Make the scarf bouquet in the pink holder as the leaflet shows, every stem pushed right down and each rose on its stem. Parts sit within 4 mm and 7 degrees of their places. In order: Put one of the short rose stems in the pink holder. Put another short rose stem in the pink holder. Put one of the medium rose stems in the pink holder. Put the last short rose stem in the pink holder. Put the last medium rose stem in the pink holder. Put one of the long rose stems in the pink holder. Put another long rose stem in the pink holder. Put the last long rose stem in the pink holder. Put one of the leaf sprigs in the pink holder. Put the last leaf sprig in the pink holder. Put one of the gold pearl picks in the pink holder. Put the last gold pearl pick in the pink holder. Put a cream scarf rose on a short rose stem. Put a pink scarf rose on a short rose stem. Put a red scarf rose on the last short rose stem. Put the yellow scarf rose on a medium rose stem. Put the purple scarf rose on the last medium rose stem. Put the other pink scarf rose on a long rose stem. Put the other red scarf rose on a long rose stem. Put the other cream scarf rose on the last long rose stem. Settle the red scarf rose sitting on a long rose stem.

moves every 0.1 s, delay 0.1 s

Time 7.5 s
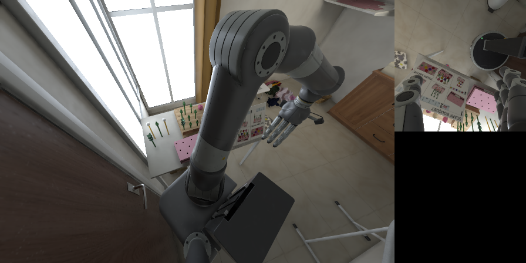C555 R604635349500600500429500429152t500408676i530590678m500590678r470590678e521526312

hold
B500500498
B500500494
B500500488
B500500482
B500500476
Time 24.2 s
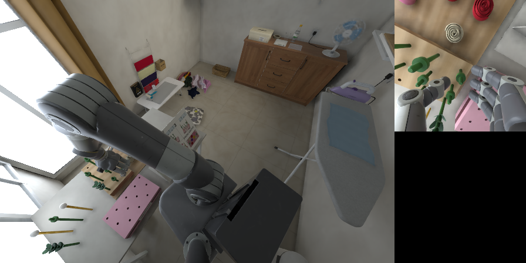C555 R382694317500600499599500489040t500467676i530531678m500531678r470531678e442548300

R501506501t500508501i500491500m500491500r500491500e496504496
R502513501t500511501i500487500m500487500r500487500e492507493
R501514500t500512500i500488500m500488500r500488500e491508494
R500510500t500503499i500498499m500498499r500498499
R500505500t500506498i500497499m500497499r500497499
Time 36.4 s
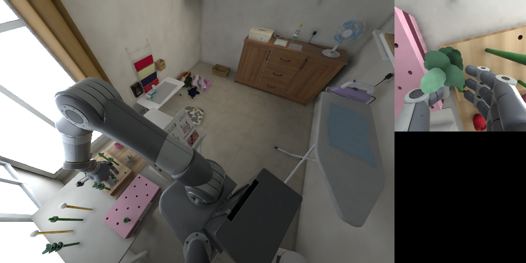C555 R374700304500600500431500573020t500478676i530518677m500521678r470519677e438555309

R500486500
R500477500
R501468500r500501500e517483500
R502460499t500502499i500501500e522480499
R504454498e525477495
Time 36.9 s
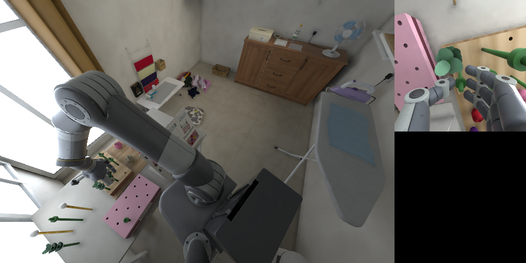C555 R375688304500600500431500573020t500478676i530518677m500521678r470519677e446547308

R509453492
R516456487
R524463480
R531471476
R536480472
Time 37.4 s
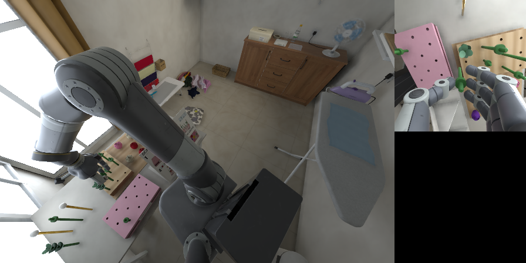C555 R383664297499600500431500573020t500478675i530519677m500521678r470520677e463532300

R538488469
R539496468
R539501468
R539507469
R538514470
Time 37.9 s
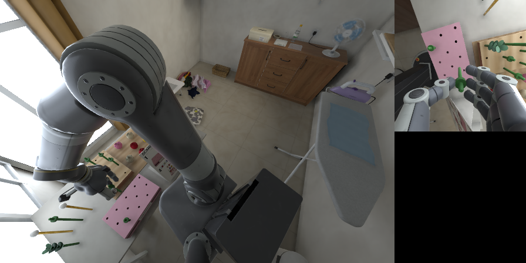C555 R405660280499600500432500573020t500478675i530519677m500521678r470520677e479525290

R533524474
R526532479
R516534487
R507530494500499500500
R503520498
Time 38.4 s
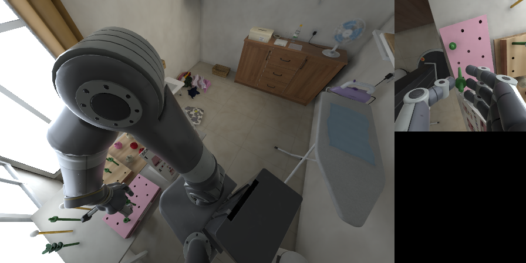C555 R419676269500600500431500573020t500478675i530519677m500521678r470520677e472527288

R502511500
R501504501
R500501500
hold
hold
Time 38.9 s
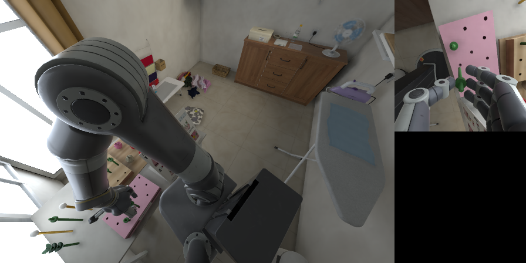C555 R419680269500600500431500572020t500478675i530519677m500521678r470520677e469528288

R499503499501500501500
R499507497502500502500
R499508497502500502500
R499508498
R500508499
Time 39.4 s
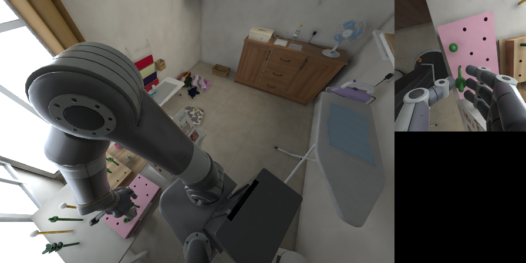C555 R419683268498600502431497572020t500478675i530519677m500521678r470520677e466529286

R500507501
R500504500
hold
hold
R500504501
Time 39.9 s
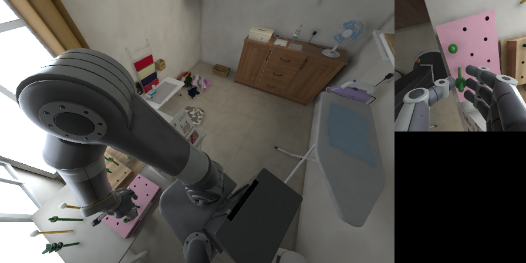C555 R419686268498600502431497572020t500478675i530519677m500521678r470520677e464530286

R500509501
R499515500
R500519500
R501520500
R501518500
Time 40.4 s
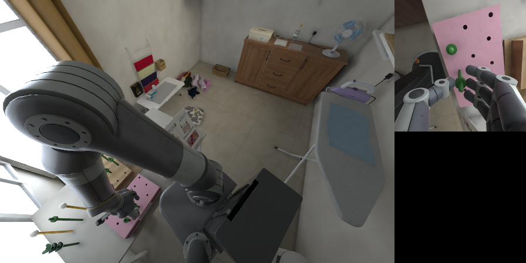C555 R419694268498600502431497572020t500478675i530519677m500521678r470520677e456535284

R500514500
R500510500
hold
hold
hold
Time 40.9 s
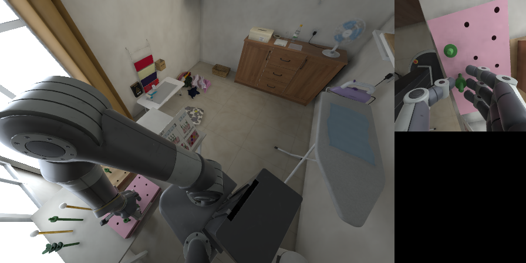C555 R419699268498600502431497572020t500478675i530519677m500521678r470520677e452537282

R500500500
Rt500501500m500497499
Rm500499500
Rt500499500i500501500m500501500r500501500
Rt500498500i500503500m500502500r500503500
Rt500496500i500504500m500503500r500504500
Rt500495500i500505500m500504500r500505500
Rt500492500i500508500m500507500r500507500
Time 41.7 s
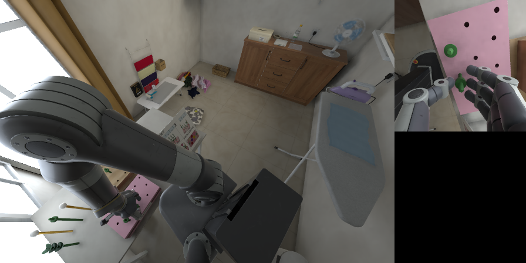C555 R419699268498600502431497572025t500475676i530522677m500524678r470523677e452537281

Rt500493500r500506501
Ri500505501r500505501
hold
hold
Ri500501500
R500498500e501499503
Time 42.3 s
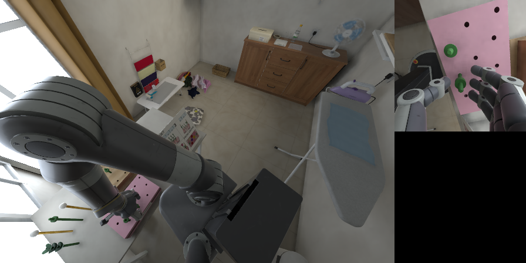C555 R419699268498600502431497572039t500468676i530530678m500530678r470530678e452537281

R500493500e506496505
R500486501e513492507
R498474503e523486512
R495463507500501500500e532482515
R488459515500503500500e533483515
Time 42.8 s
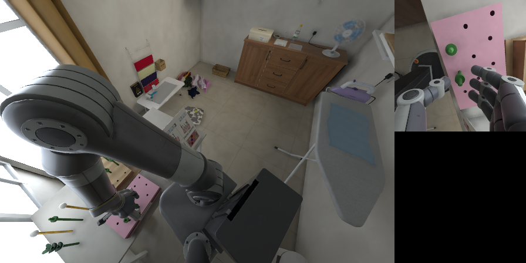C555 R418690269497600503431496572039t500468676i530531678m500530678r470530678e462531287

R481461523500506499500e528488514
R474469531500508499500
R470477536499509499500
R468484539499510499500
R467490540499511500500
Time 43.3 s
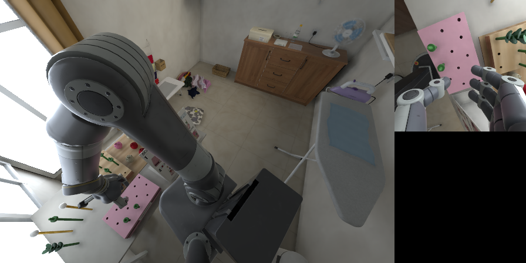C555 R405672284498600502441497581039t500468676i530531678m500530678r470530678e469529294

R466494541500512500500
R466497541500512500500
R467499541500511500500
R467500541500511500500
R467501540500511500500
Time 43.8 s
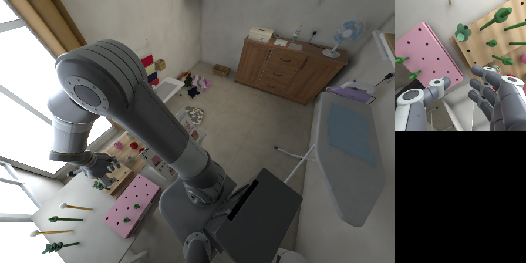C555 R387670306500600501460499592039t500468676i530531678m500530678r470530678e459536303

R467504540500510500500
R467508540500508501500
R470513538500507501500
R478519527500504501500
R487524515500502501500e485519513
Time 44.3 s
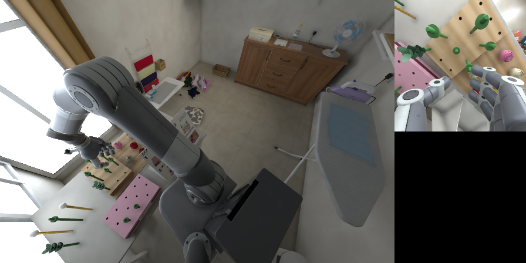C555 R369675327500600500476500597039t500468676i530531678m500530678r470530678e446548313

R495519505e491512509
R499511501
R501505499
R501502499
hold
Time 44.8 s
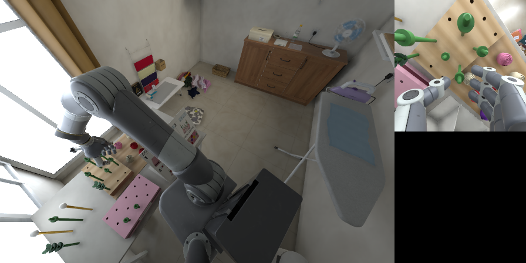C555 R367682330500600500477500597039t500468676i530531678m500530678r470530678e443552316

hold
R500507500t500504500i500496500m500495500r500496500
R500514500t500512500i500488500m500488500r500488500
R500515500i500488500m500488500r500488500
R500511500t500501500i500499500m500499500r500499500
